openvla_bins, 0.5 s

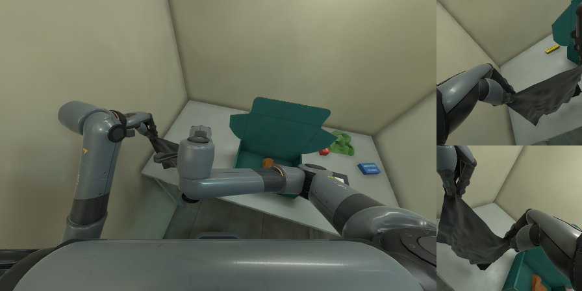R -73 3 520, -8 40 91, 4 -91 41, 0, tips 11 47 122, 23 47 124, 6 55 128, -12 43 118. L -246 -39 549, 11 55 83, -23 83 -51, 0, tips 14 -41 124, 24 -51 125, 6 -53 126, -13 -48 121. Base. Head 0 54. Camera 685, 0 -58 -81

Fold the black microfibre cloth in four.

133 119 145 128 128 128 0 128 128 128 128 128 128 128 128 128 128 128 128 133 118 145 128 128 128 0 128 128 128 128 128 128 128 128 128 128 128 128 128 128 128 128 128
